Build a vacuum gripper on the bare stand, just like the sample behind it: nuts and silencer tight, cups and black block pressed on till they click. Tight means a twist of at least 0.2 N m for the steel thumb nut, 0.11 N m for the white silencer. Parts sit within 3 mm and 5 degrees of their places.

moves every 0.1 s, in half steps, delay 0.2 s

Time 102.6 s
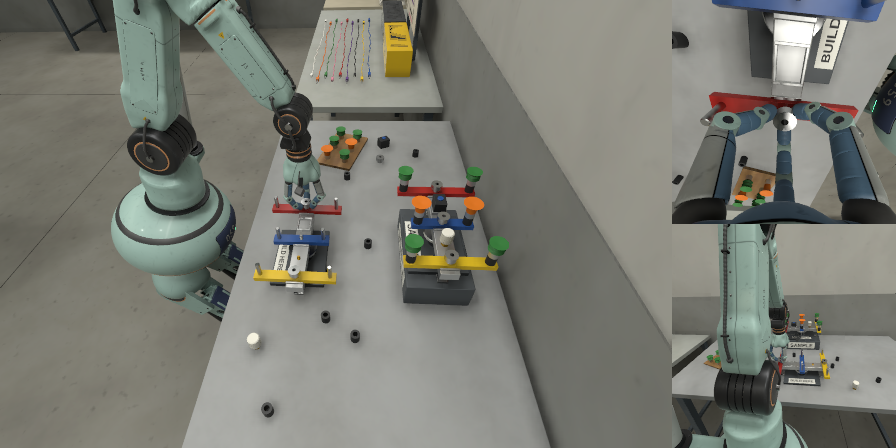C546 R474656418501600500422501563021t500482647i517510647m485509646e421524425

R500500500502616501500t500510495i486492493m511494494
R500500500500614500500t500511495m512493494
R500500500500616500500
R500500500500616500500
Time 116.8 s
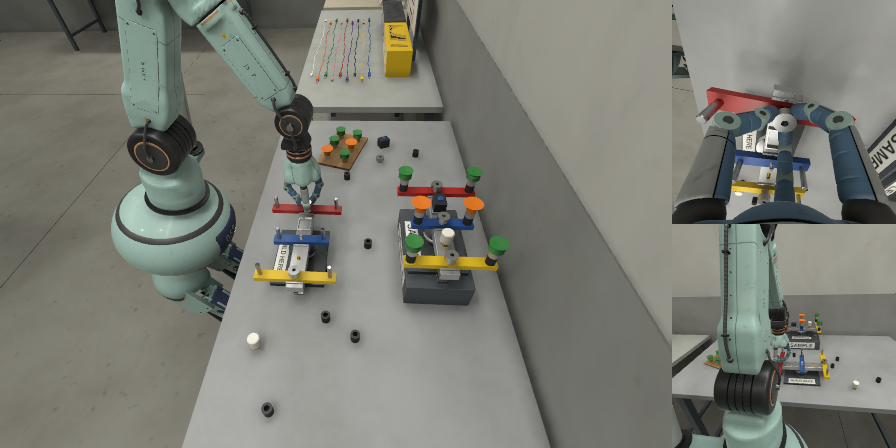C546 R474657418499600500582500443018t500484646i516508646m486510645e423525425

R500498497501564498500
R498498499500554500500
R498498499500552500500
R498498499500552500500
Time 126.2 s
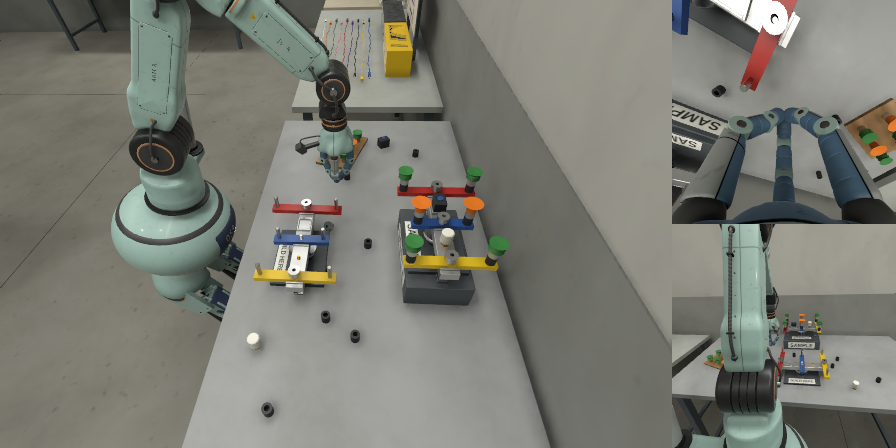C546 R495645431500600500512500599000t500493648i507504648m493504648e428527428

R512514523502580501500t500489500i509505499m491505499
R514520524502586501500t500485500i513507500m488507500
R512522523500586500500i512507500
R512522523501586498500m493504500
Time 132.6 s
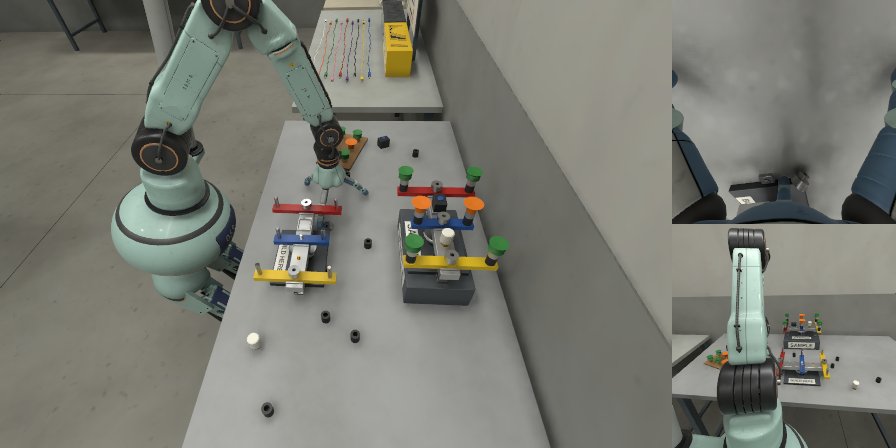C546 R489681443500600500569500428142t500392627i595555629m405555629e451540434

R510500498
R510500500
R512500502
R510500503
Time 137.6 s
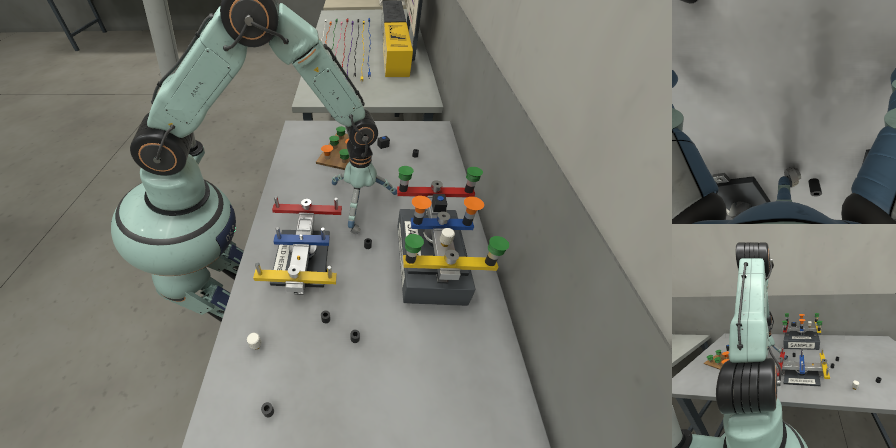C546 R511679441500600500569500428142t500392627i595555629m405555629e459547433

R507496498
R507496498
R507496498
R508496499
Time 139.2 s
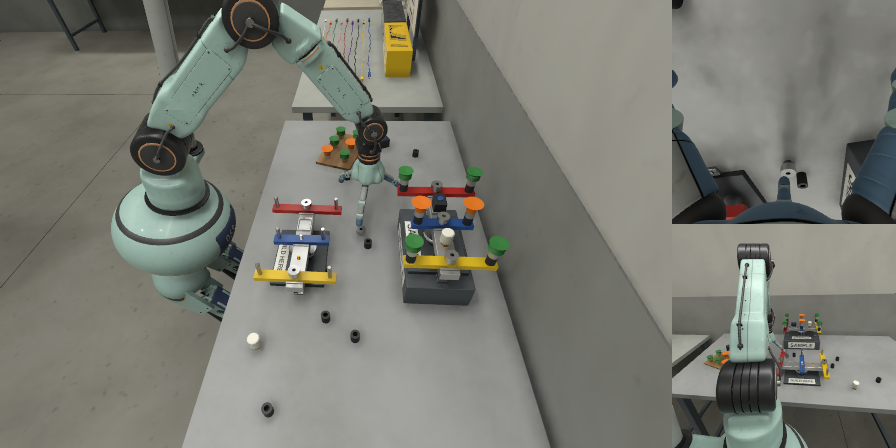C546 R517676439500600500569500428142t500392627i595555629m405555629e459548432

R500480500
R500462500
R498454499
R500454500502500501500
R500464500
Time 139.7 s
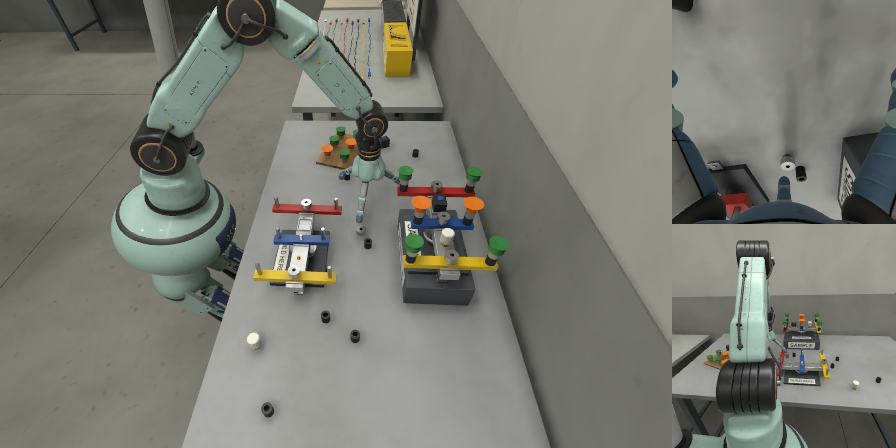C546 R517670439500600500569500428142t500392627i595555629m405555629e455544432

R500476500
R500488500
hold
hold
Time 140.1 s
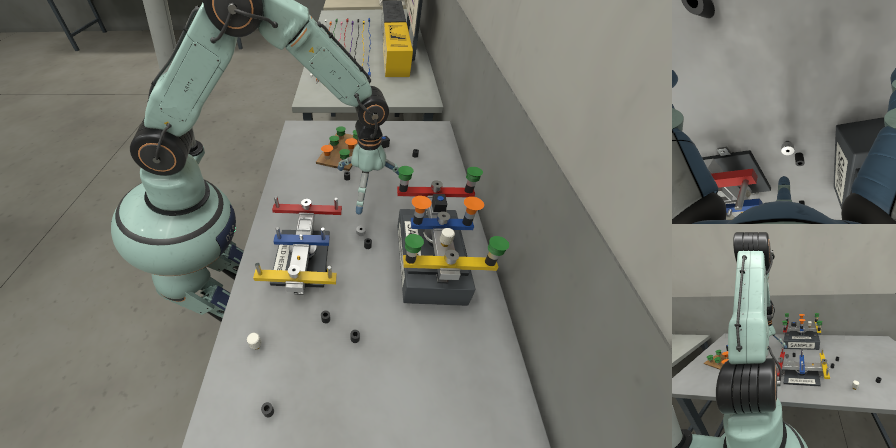C546 R516663439500600500569501428142t500392627i595555629m405555629e453542431

hold
Rt500501501i499499501m500499501
Rt500507507i494496506m506496506
Rt500516514i485491513m515491513
Rt500522516i479488515m521488515
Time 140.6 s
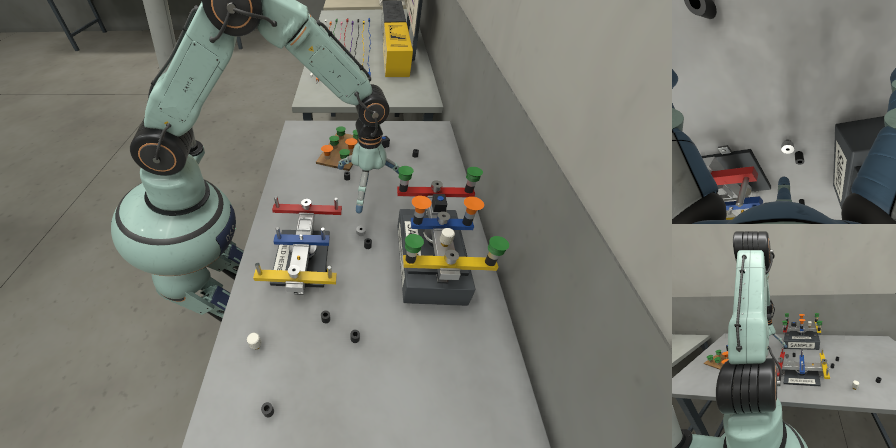C546 R517663439499600500569501428142t500393629i594554630m406554630e453542431

Rt500519512i481490512m518490512
hold
Ri495497503
hold
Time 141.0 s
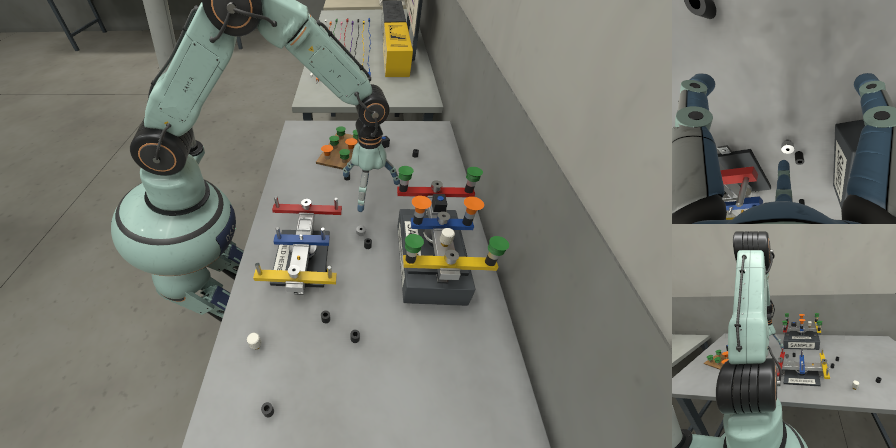C546 R517663439499600500569501428142t500416646i573542645m427542645e453542431

hold
R500500500500498500500t500512500i489494500m511494500
R500500500498496499500
R500500500498494499500t500510500i491495500m509495500
R500500500500492500500t500507500i491494500m509495500
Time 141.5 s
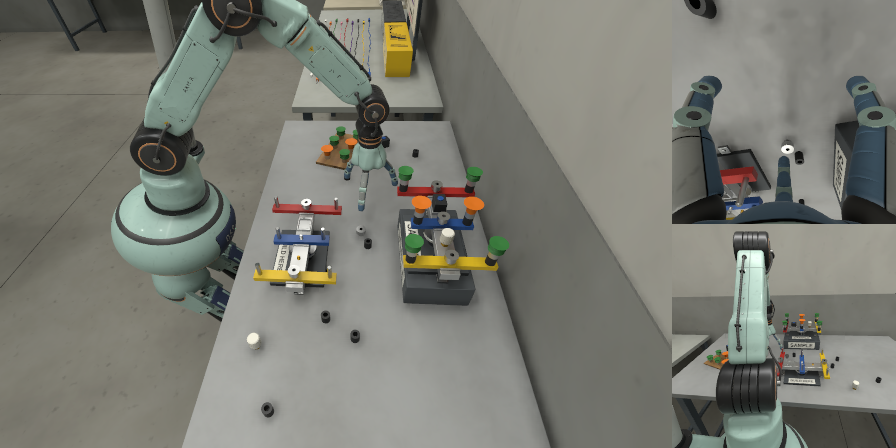C546 R517663439500600500570500429134t500425647i565538647m435538647e453542432

R500500500500490500500t500506500i490494500m510494500
R500500500500486500500t500505500i491494500m509494500
R500500500500484500500t500506500i491495500m509495500
R500500500500482500500t500507500i490494500m510494500
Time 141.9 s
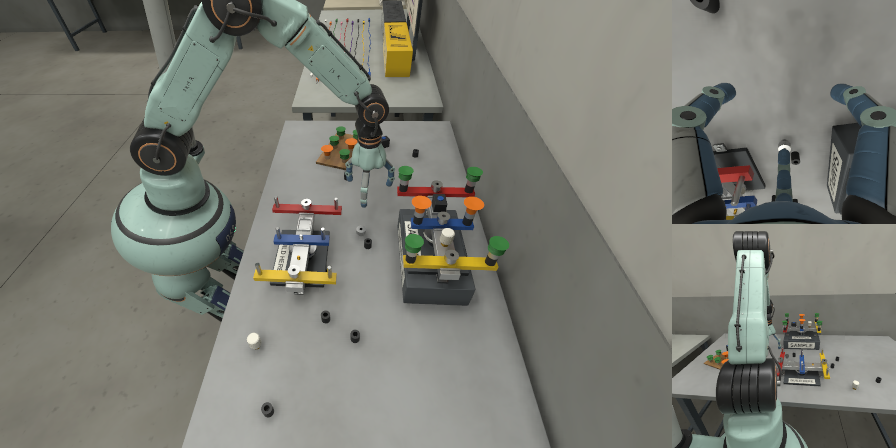C546 R517663439500600500575500434109t500435647i553530647m447531647e452542432

R500500500500480500500t500508500i490494500m510495500
R500500500500480500500t500508500i490494500m510494500
R500500500500478500500t500508500i490494500m510494500
R500500500500476500500t500508500i489494500m510494500
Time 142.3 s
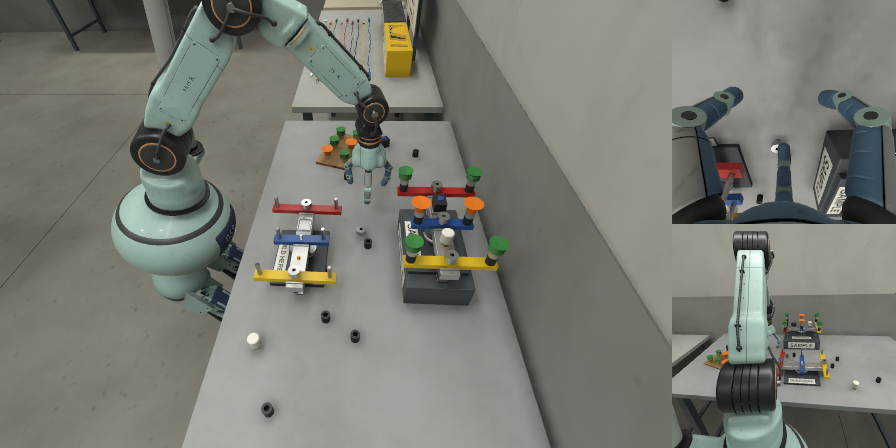C546 R517663439500600500583500444089t500442647i543525647m456525647e452542432

R501500498500476500500t500508500i489494500m511494500
R501498496500474500500t500511500i489494500m511494500
R502498491500474500500t500512500i495497500m510494500
R505496488500474500500t500513500i495497500m505497500
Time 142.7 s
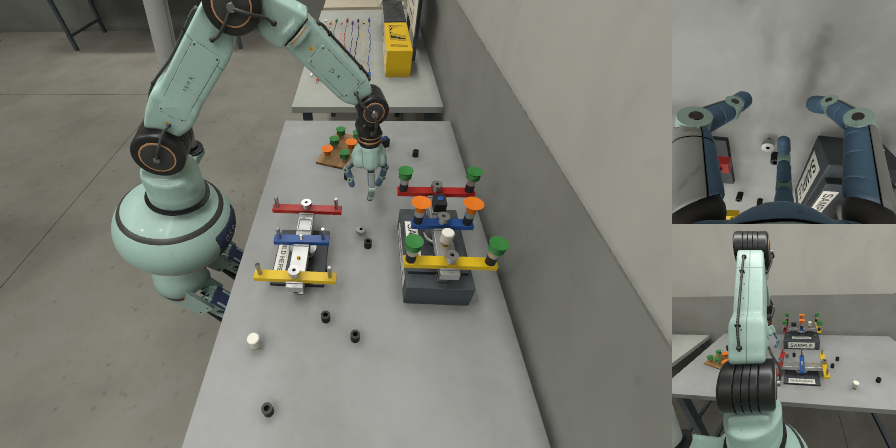C546 R517663439500600500592500462060t500454647i529517647m470517647e452542431

R506496484500474500500t500513500i496498500m503498500
R507494482500474500500t500504499i493496498m506496498
R505494481500474500500t500513495i481489491m518489491
R504494477500474500500t500505498i496498498m504498498
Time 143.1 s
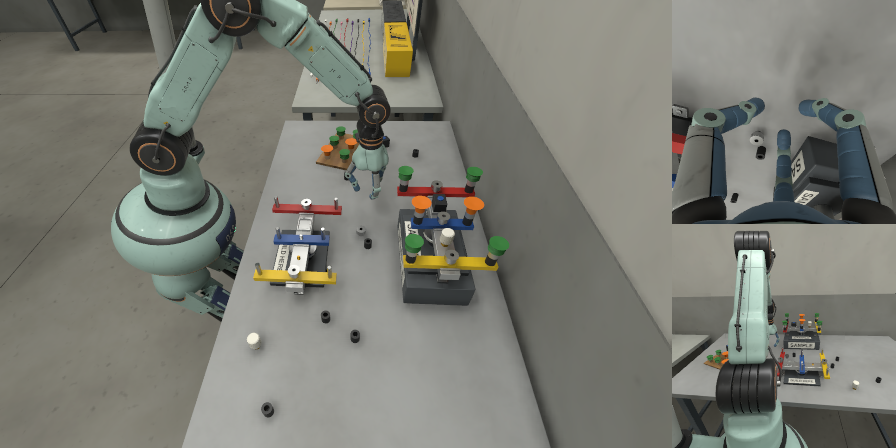C546 R518662436500600500598500481039t500470647i523513647m477513647e452542430

R503494474500474500500t500511497i491495496m509495496
R505494473500476500500t500498503i510506505m490506505
R503496471500478500500i509505504m491505504
R500498472500478500500
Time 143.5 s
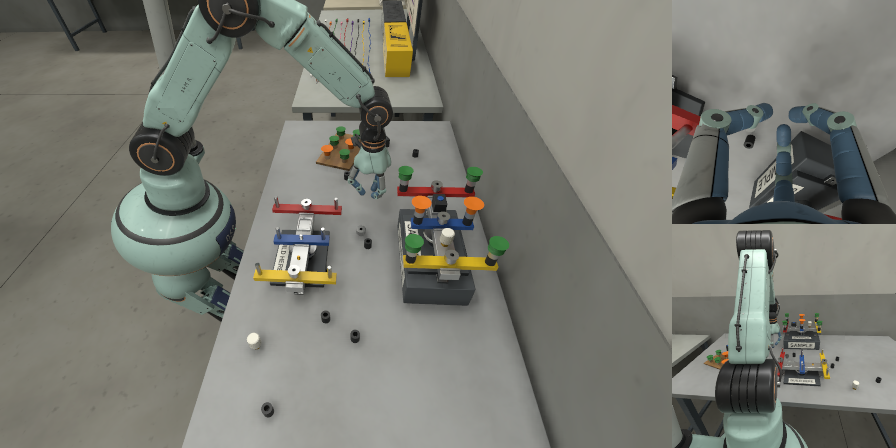C546 R519661431500600501600500499019t500478644i513508643m487507643e452541428

R499500470498480499500
R496502471498482499500t500499500
R492504472499484502500
R487506471499486502500
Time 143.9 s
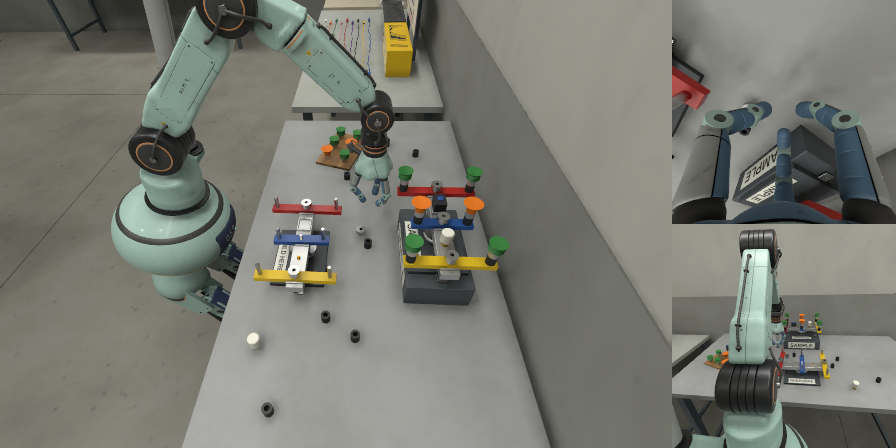C546 R519660424501600500599499517033t500475647i521512647m478512647e452541425

R486508473500488500500
R486510473500490500500
R486510476500494500500
R485510477500496500500
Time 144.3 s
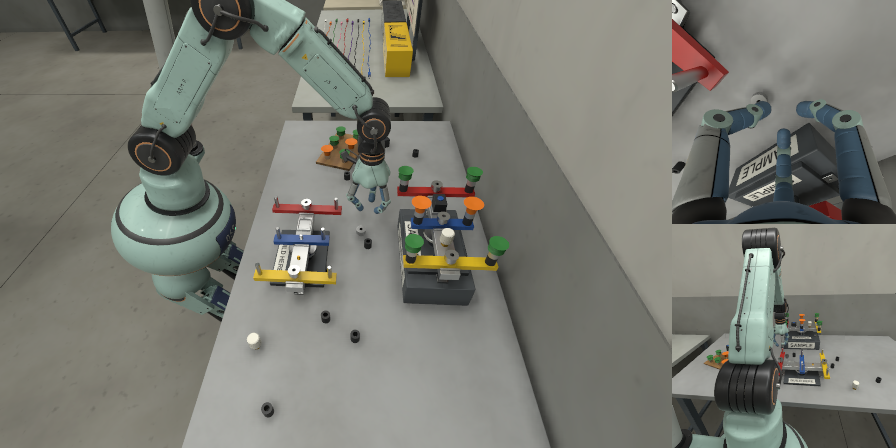C546 R516662418500600500596500527034t500475647i522512647m478512647e451541423

R485508480
R486508483
R489508485
R492506488
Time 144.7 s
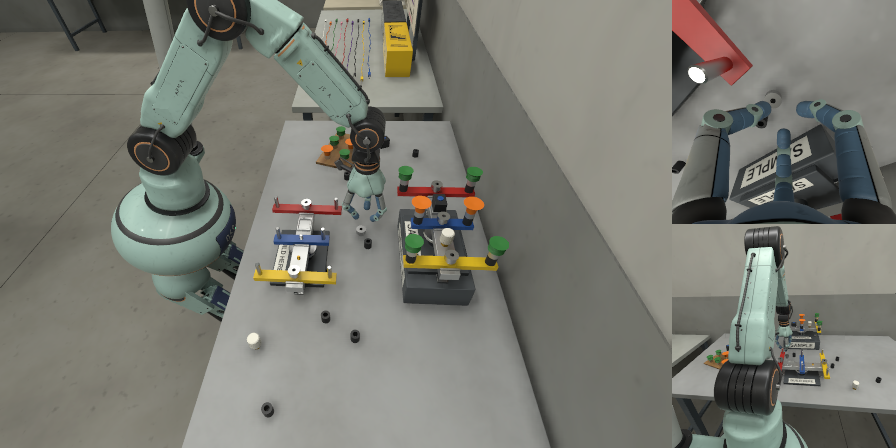C546 R513664413500600501595500530034t500475647i522512647m478512647e450540421

R494504492
R497502495
hold
hold
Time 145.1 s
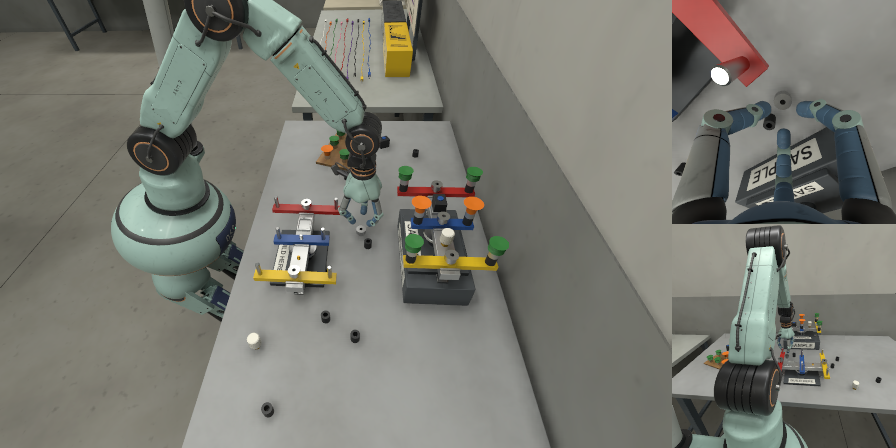C546 R511665411500600501595500530034t500475647i522512647m478512647e450540420

R500500500
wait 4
R499516502
R500534503
R500542503
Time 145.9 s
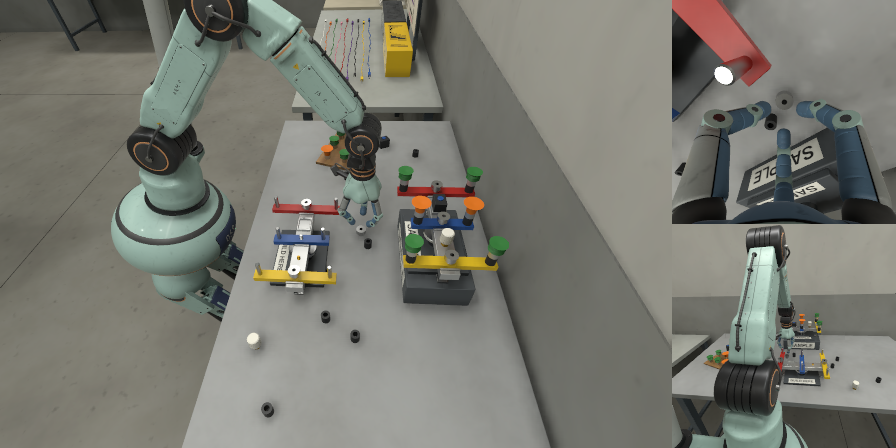C546 R511667411500600500595500530034t500475647i522512647m478512647e451541420

R500542503498500499500t500501500i499499500m501500500
R499534502t500505498i495497498m505497498
R500522500t500501500i499500500m501500500
R498512499t500501500
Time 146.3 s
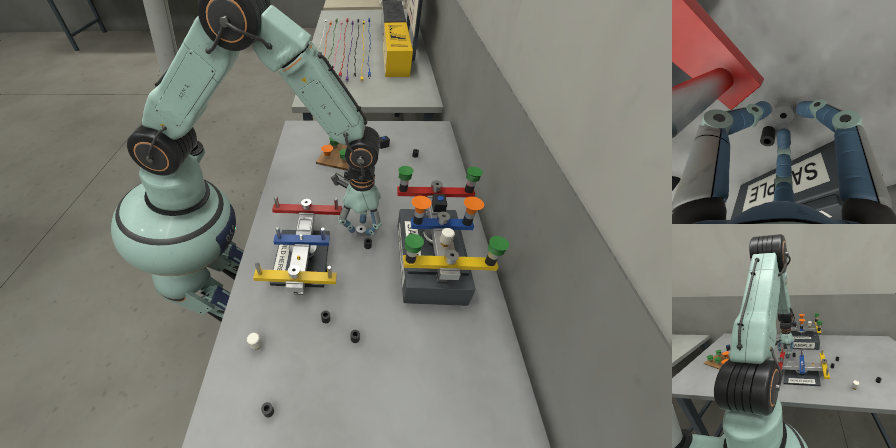C546 R511675411500600500595500530031t500476646i520512646m479512646e456545420

Rt500499501i501501501m499501501
R500500500
Rt500505500i496497500m504497500
hold
Rt500505500i495497500m505497500
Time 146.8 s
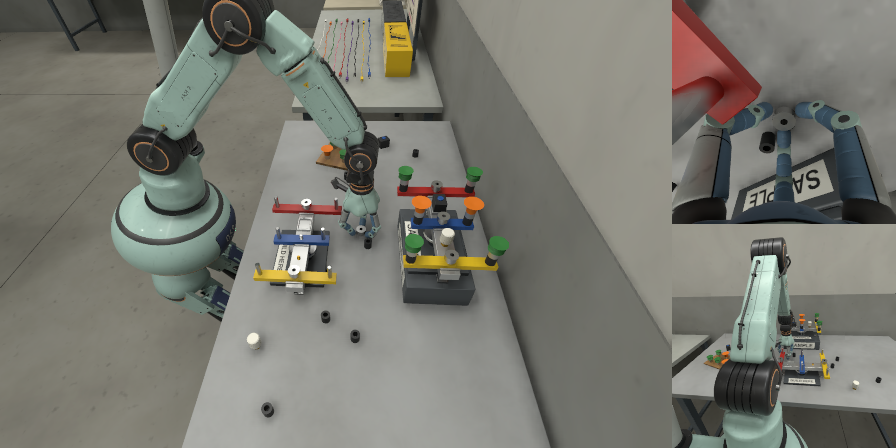C546 R511677411500600500595500530031t500477647i520512647m480512647e457546420

Rt500501500i495497500m501500500
Rt500503499i497498498m504498498
Rt500506497i492496496m508495496
Rt500508496i492495495m510494495
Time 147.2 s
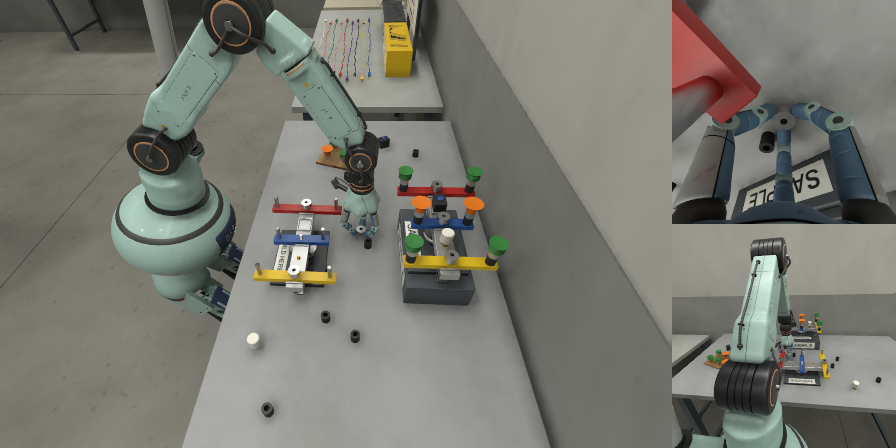C546 R511677411500600500595500530023t500480647i516509647m482510647e456546420

Rt500507497
hold
hold
R498472499499498502500
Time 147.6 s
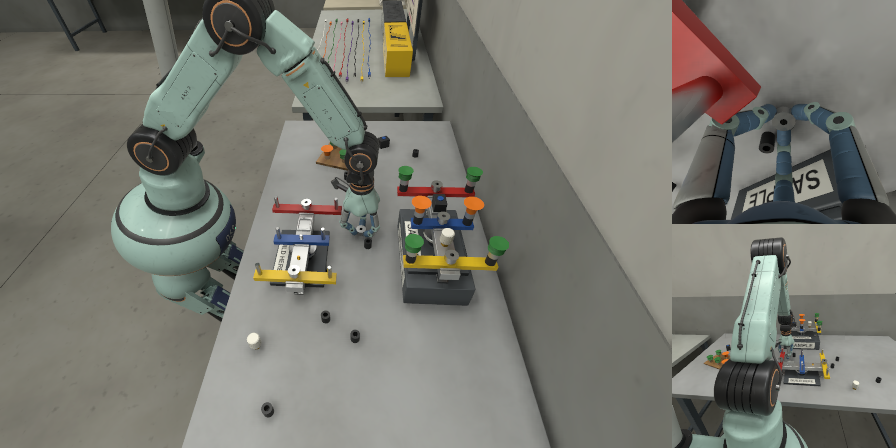C546 R511677411500600500595500530021t500481646i516509646m483510646e457546420

R493442496499492502500
R482416490500474500500
R468402482500456500500
R454402475500440500500
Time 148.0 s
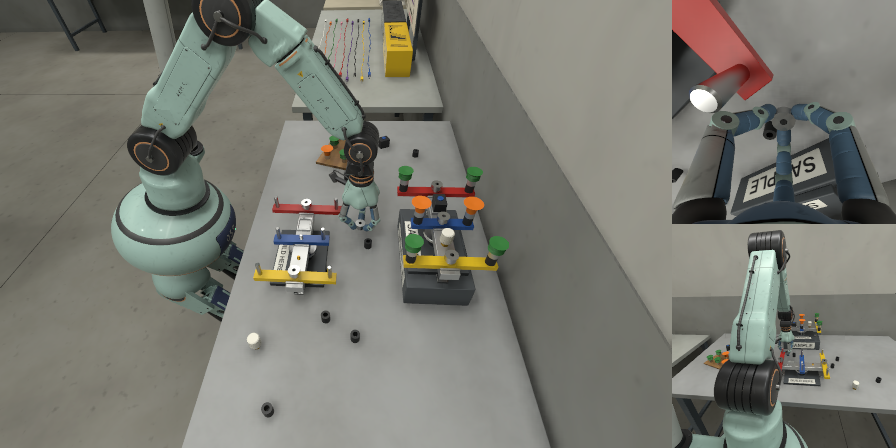C546 R509668411500600499594500535021t500481646i516509646m483510646e453542420

R445412470499426502500t500508496i491494495m510493495
R442430467499420502500t500509496i489494494m511493494
R442446467500418503500i489493494m512492494
R442458467500418503500m512493494
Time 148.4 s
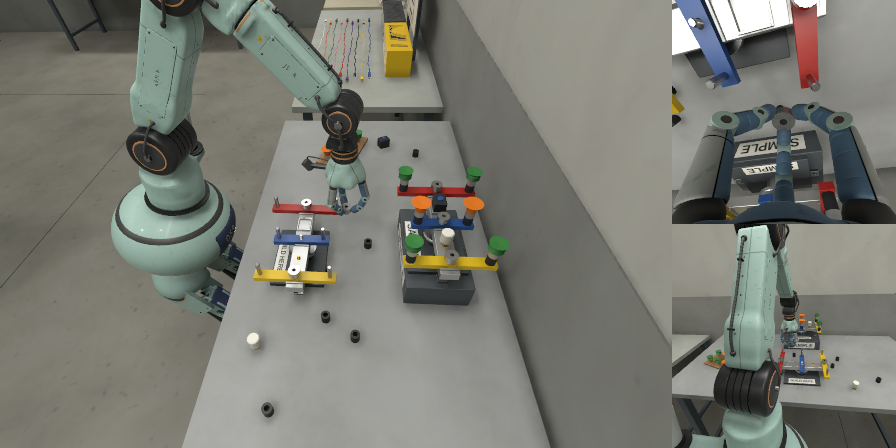C546 R498646404501600499560500580021t500482646i515509646m483509646e431528421

R440468466499420502500
R442480467497420500500
R443492468499420502500
R445510470499424502500
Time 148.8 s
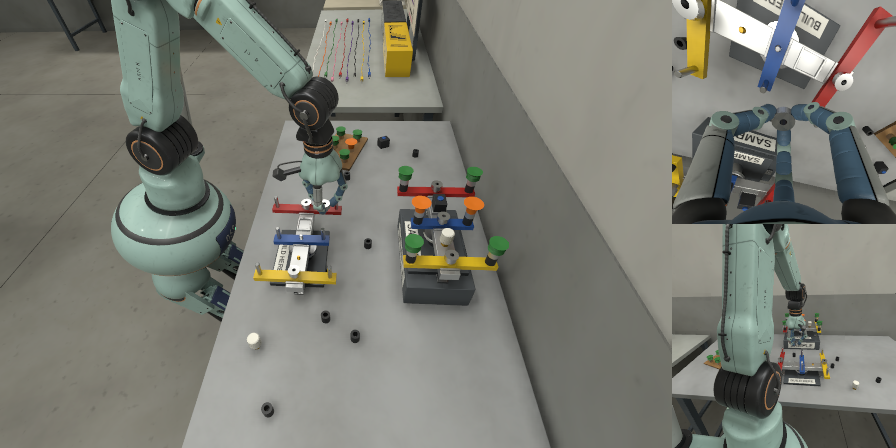C546 R484639397501600500502500600021t500481646i515509646m484509646e419524423

R449528471497430500500
R461544478497446500500
R477554486499466502500
R489548494499482502500
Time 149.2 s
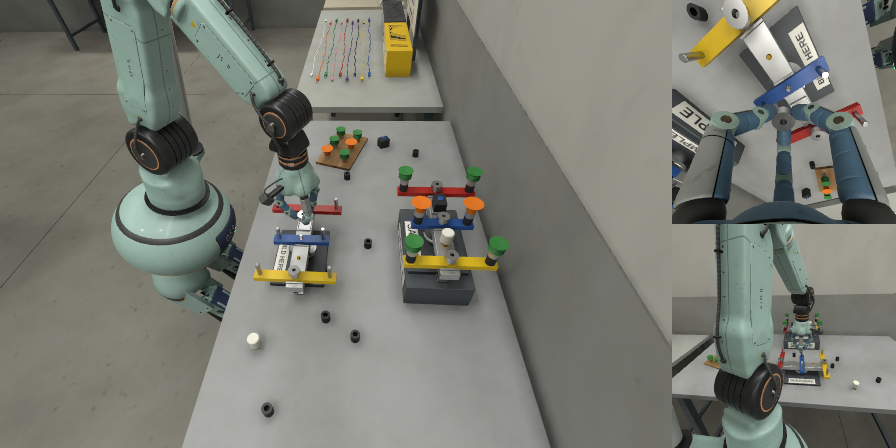C546 R474643391501600500457501590021t500481646i515509646m484509646e416523423

R496532499
R498514499
R500504500t500507497i494495497m507494496
hold
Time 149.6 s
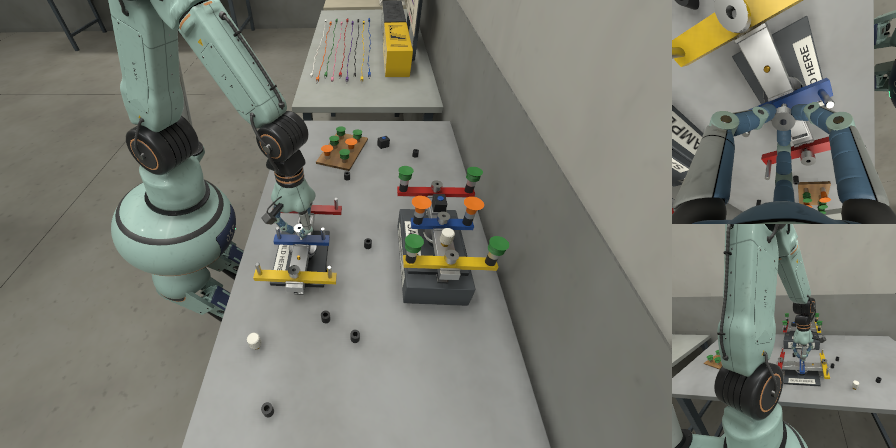C546 R472652390500600500446501584021t500481646i515509646m484509646e421525420

hold
Rm508495496
hold
hold
hold
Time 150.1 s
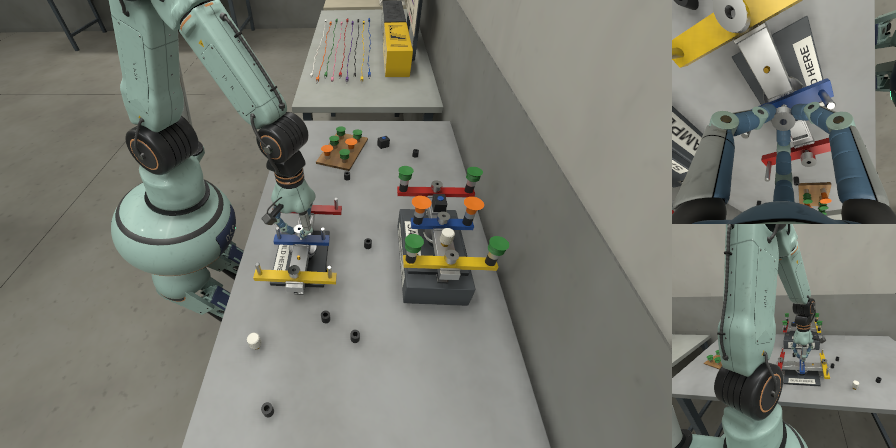C546 R472652390501600499446501584021t500481646i516509646m483509646e421525420

R500502503
R502506504
R500508503
R500508500
R500510500
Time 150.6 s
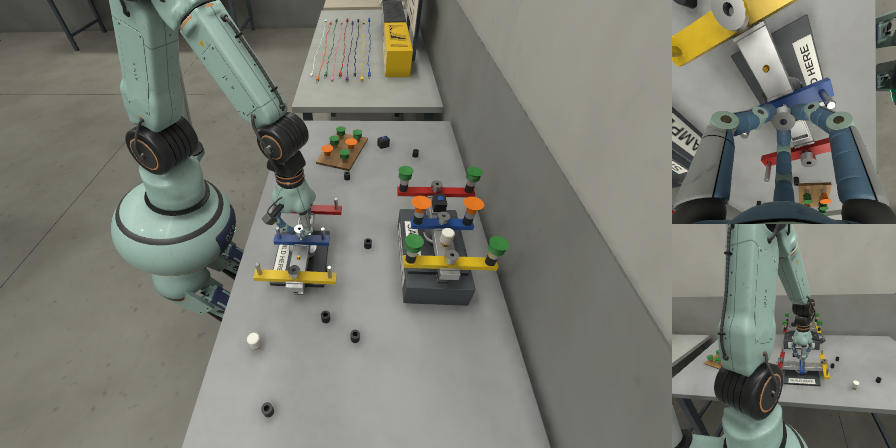C546 R472653391501600499447501584021t500481646i516509646m483509646e421525420

R500510500
R500508500
R500506500
hold
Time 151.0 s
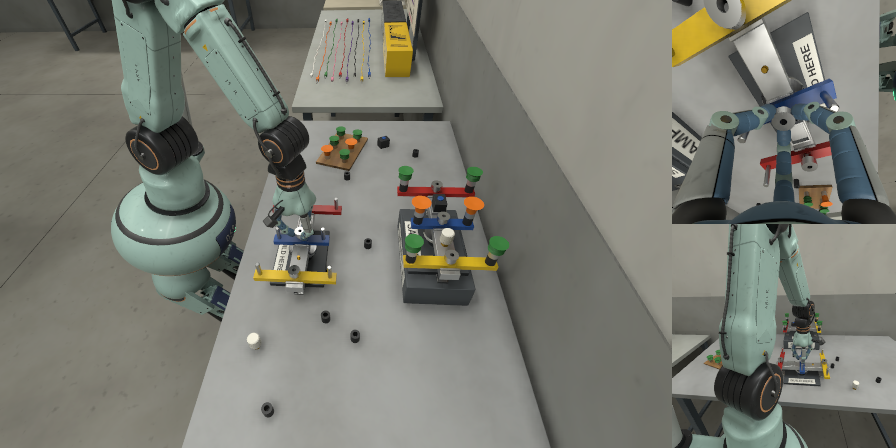C546 R472655391500600500446501584021t500481646i516509646m483509646e423525419

hold
Rt500508497i492494496m509493496
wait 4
R500500500500508500500
R500500500500548500500t500510496i490493495m511493494
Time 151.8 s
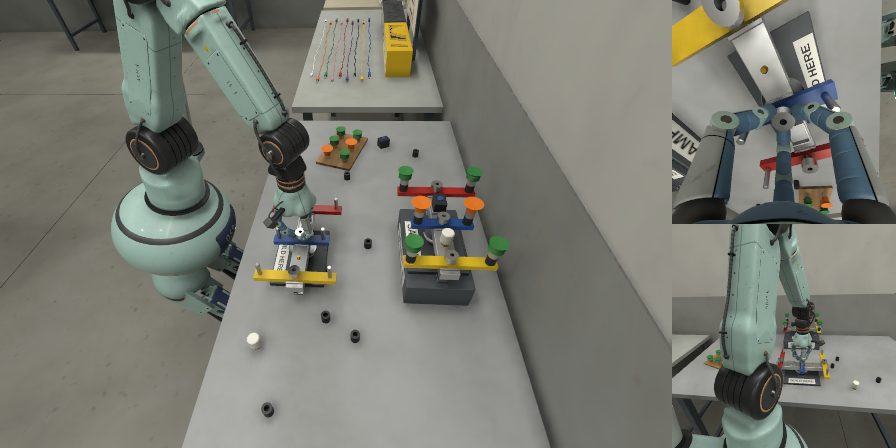C546 R472656391501600500446501584021t500481646i516509646m483509646e423526419

R500500500500590500500m511492494
R498500499500608500500
R498500499503610500500
R500500500503610500500
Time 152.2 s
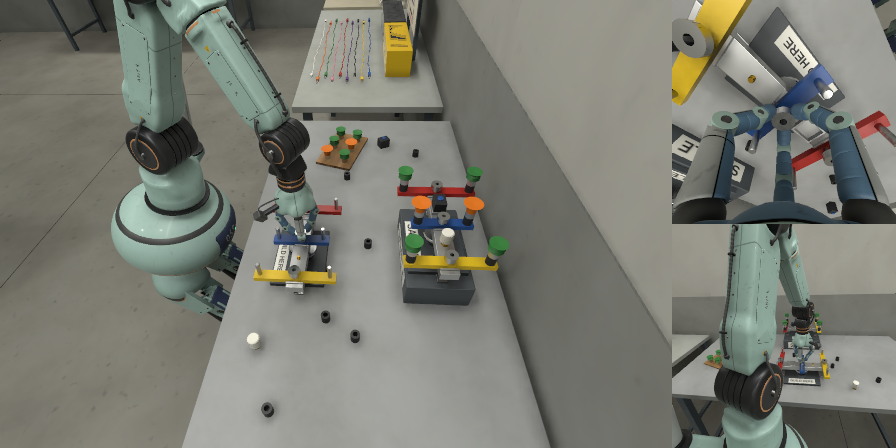C546 R472656391500600499500501600021t500482646i516509646m484509646e424525419

R499500502500610500500
R499500502500610500500
R500500500502610501500
R500500500502612501500
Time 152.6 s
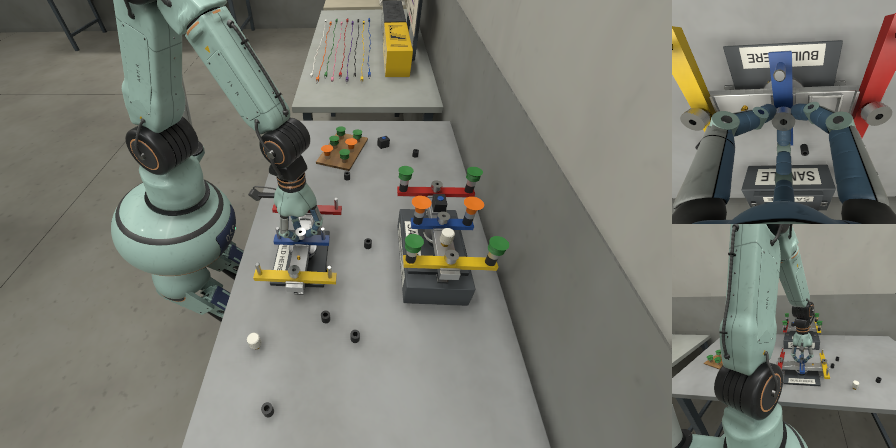C546 R472656391500600499575501566021t500481646i516508646m483509646e424526419

R499500502500612500500
R499500502501610498500
R499500502501612498500
R499500502500612500500
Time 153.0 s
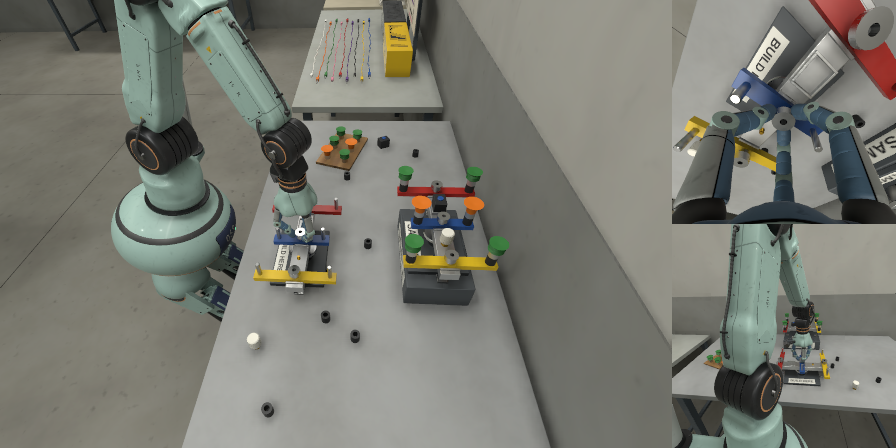C546 R472656391500600500599500488021t500482646i516509646m483509646e424526419

R499500502502612501500
R500500500503612500500
R500500500501610498500
R500500500500610500500
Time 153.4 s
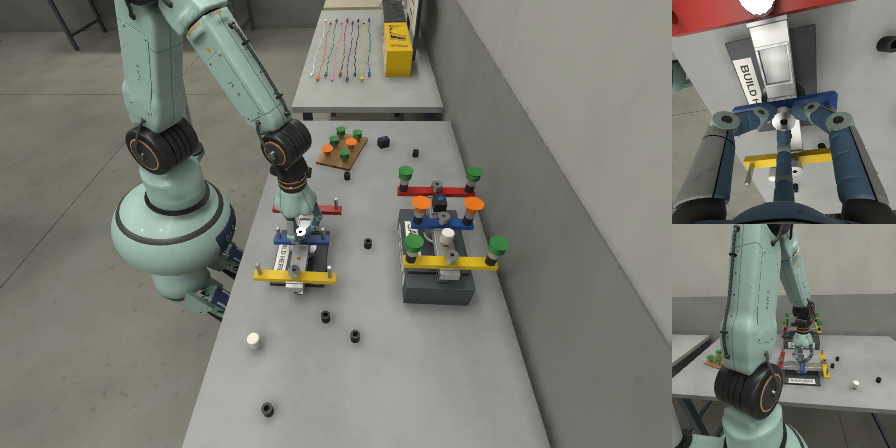C546 R472656391499600501556501417021t500482646i516509646m484509646e424526418

R500500500500610500500
R500500500500610500500
R500500500500610500500
R500500500500612500500
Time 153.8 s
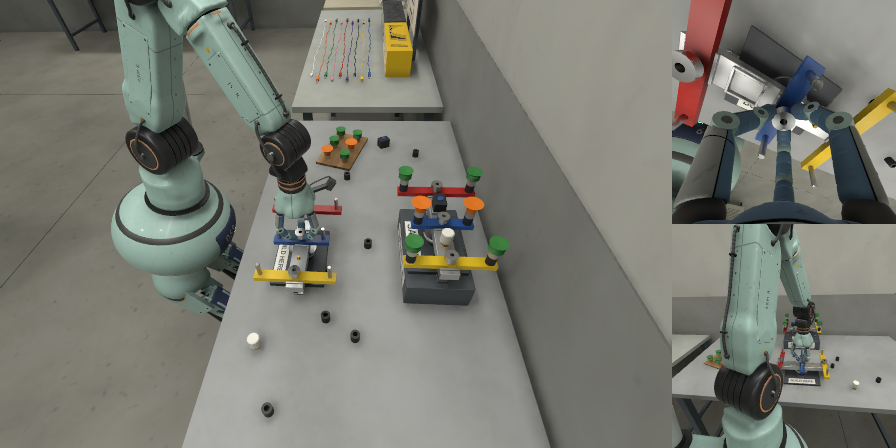C546 R472656391500600501476500403021t500482646i516509646m484509646e424526418

R500500500501612498500
R500500500501612498500
R500500500500612500500
R500500500500610500500
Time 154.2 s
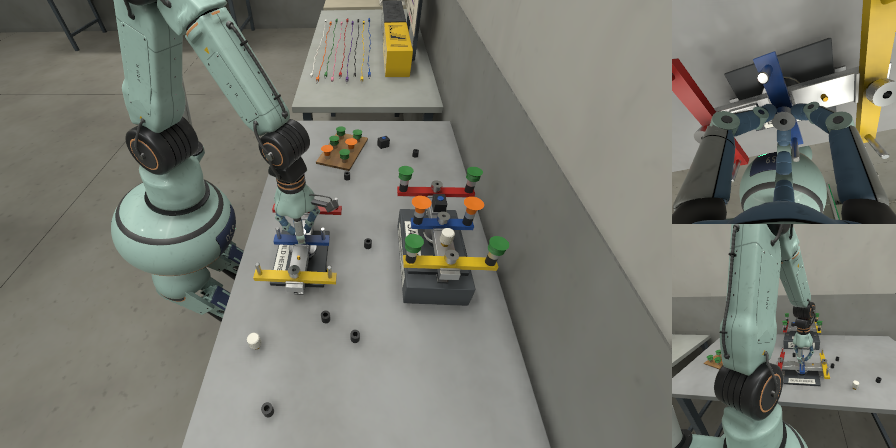C546 R472656391501600501416501446021t500482646i516508646m484509646e424526418

R500502500500602500500t500508497i492495496m508493496
R500502500500566500500t500503499i497498499m503498499
R500500500500528500500t500499500i501501500m499501500
R500500500500508500500t500497500i503502500m497502500
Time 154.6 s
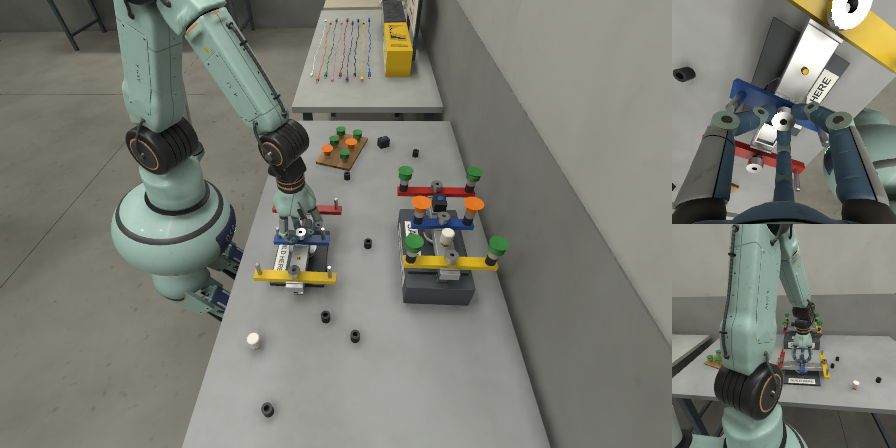C546 R472656391501600500403501523021t500481647i516509646m483509646e424526419

hold
hold
Rt500499500
R500500500500492500500i501501500
R500500500500450500500
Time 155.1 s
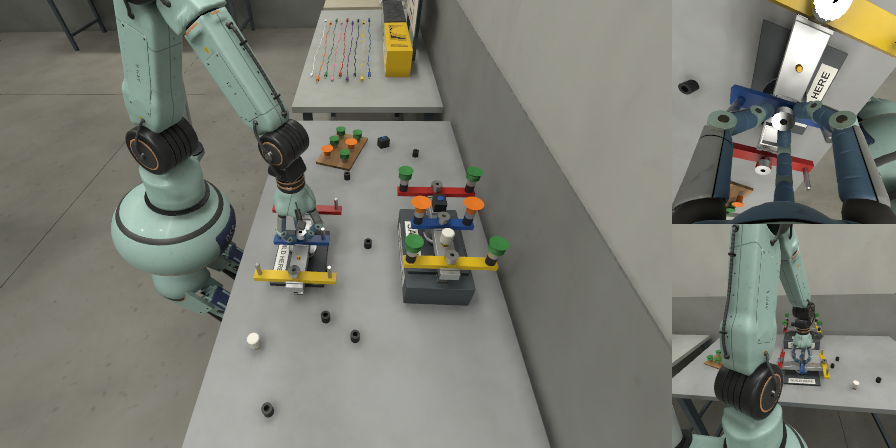C546 R472656391501600500404501527027t500478647i519510646m481511646e424526419

R500500500500408500500
R500500500500390500500
R500500500499386502500
R502500501497384500500
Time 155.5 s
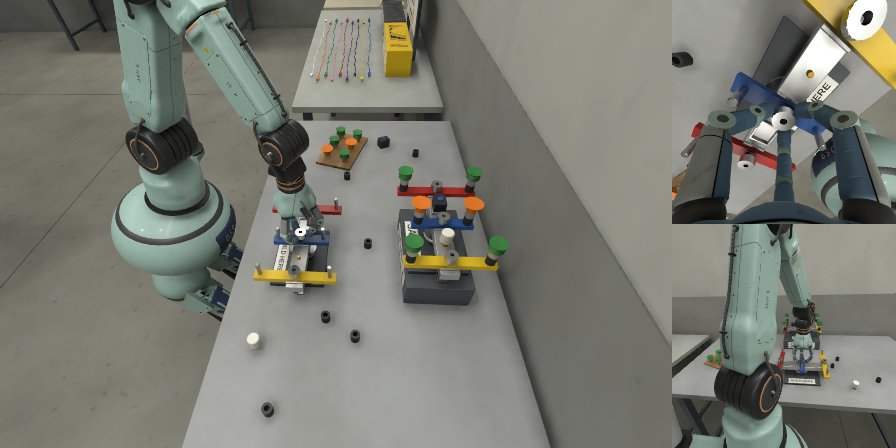C546 R472656391501600500400501490029t500478647i520511646m481511646e424526418

R502500501500384500500
R500500500500386500500
R500500500500386500500
R500500500500386500500
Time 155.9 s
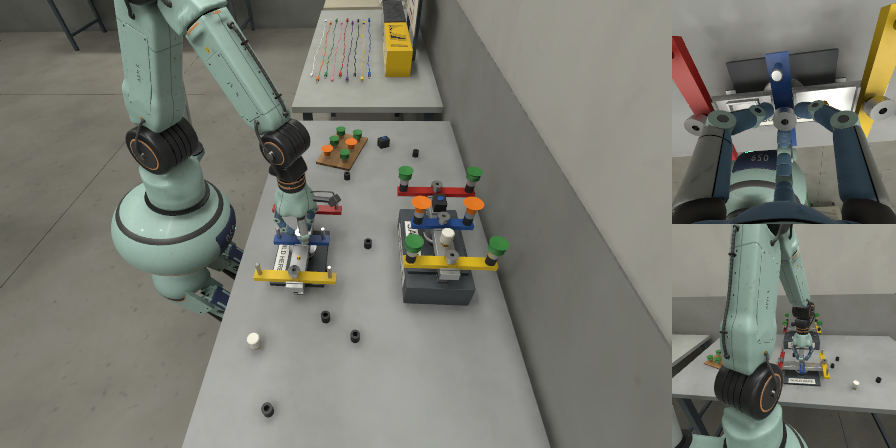C546 R472656391500600500444500417029t500478647i520511646m481511646e424526418

R500500500500386500500
R500500500500384500500
R500500500500384500500
R500502500499386502500
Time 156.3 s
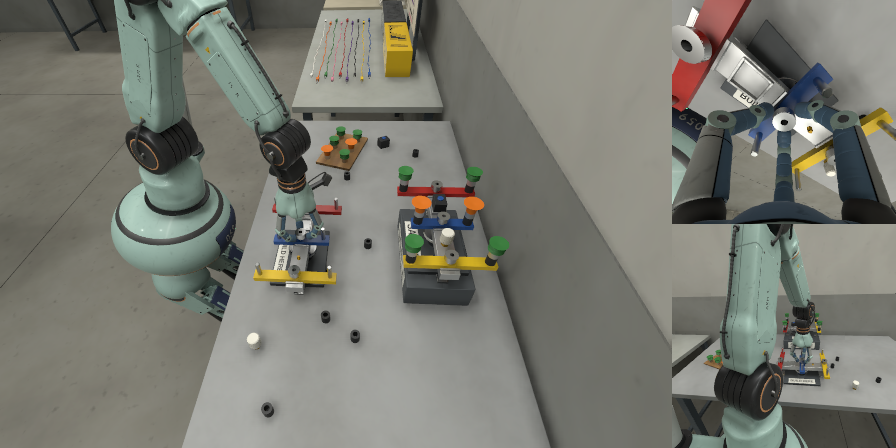C546 R472656391500600501527501404029t500478647i520511646m481511646e424526418

R500502500499386502500
R500500500500386500500
R500500500500386500500
R500500500500386500500
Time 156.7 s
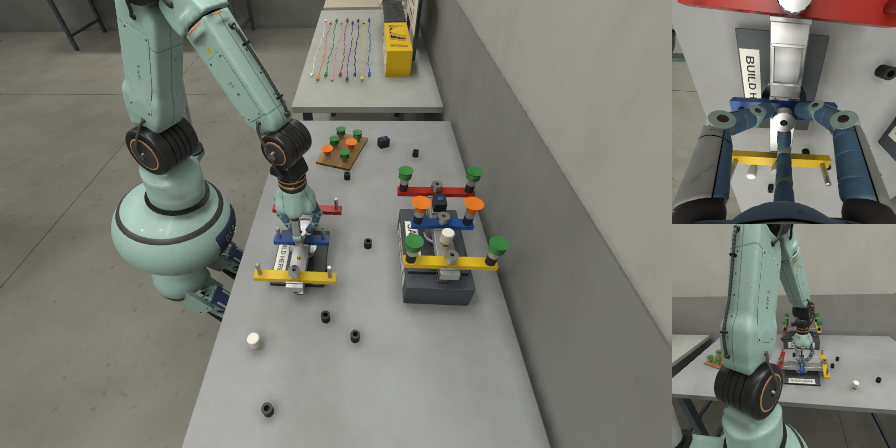C546 R472656391499600500595501470029t500478647i520511646m481511646e424526418

R500500500500386500500
R500500500498386499500
R500500500498386499500
R500500500499384502500
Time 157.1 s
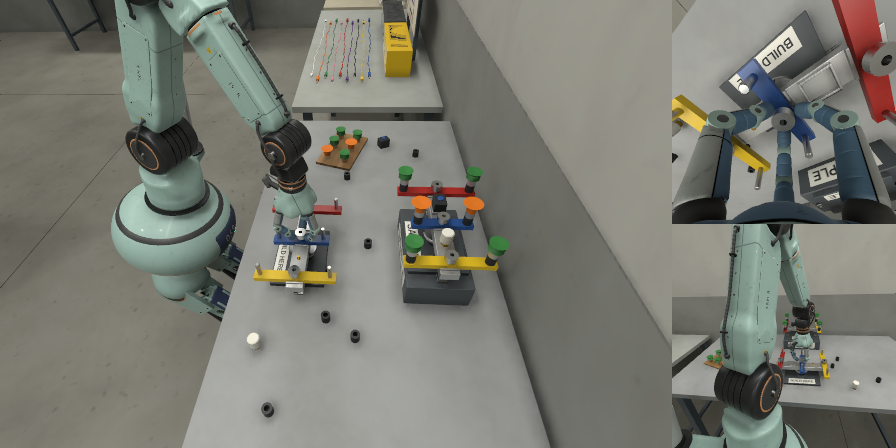C546 R472656391500600500584500554029t500478647i520511646m481511646e424526418

R500500500499386502500
R500500500500386500500
R498500499498384499500
R498500499498386499500
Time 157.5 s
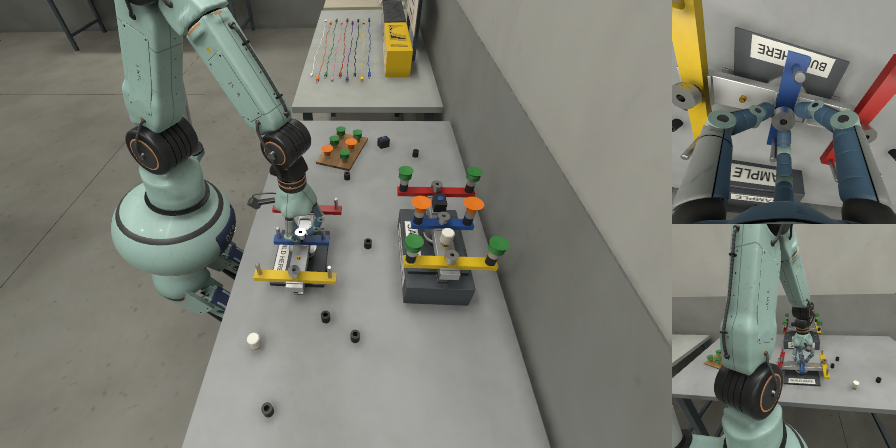C546 R472656391500600500512500599029t500478647i520511646m481511646e424526418

R500500500500392500500t500505500i496498500m504498500
R500500500500430500500
R500500500500472500500t500506500i496498500m504497500
R500500500500492500500t500500499i501500500m502499500
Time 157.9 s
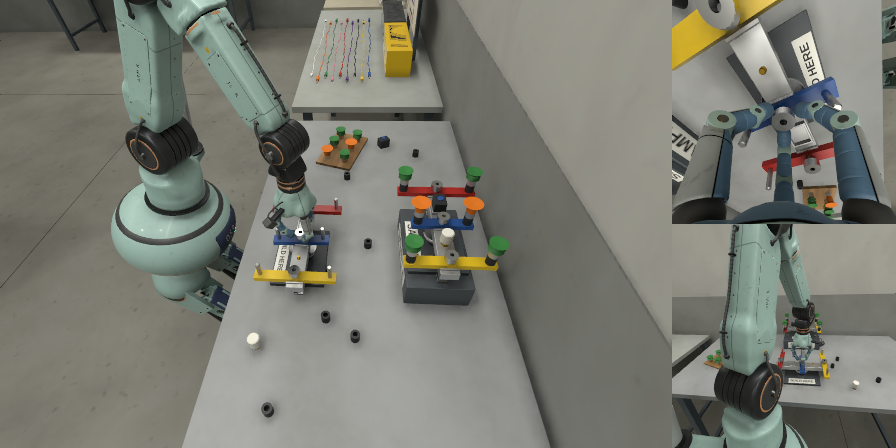C546 R472656391500600500436500577025t500480647i518510647m482511647e424526418

Rt500505498i495497498m505497498
Rt500509496i491494495m509495495
hold
R499498502500508500500t500508497
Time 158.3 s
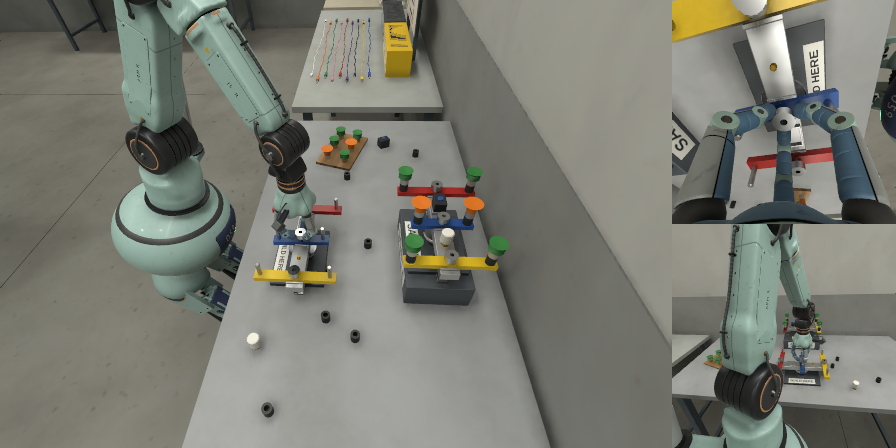C546 R472656391501600500431500573022t500481647i517510647m484509647e424526418

R502498501500550500500
R500500500500592500500
R500500500500610500500t500508496i491495496
R500498500500616500500t500509496i490494495m509493495
